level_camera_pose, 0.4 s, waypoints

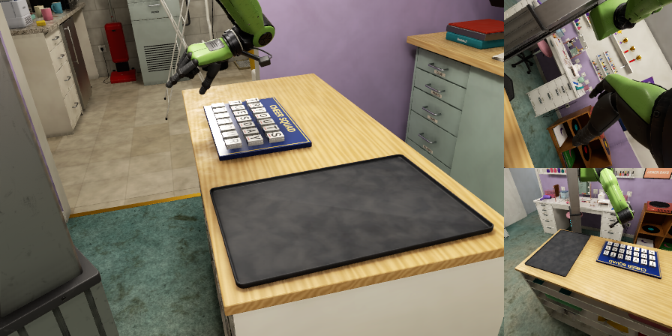R -179 292 972, -62 77 11, -64 -42 -65, 61, tips 15 -5 125, 15 98 126, 7 43 74, -10 40 66. Base. Camera 1344, -3 48 88, 100 7 0
R455573493438577511436458435061t500500500i500500500m500500500r500500500 B500500500

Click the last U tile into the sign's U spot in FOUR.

done
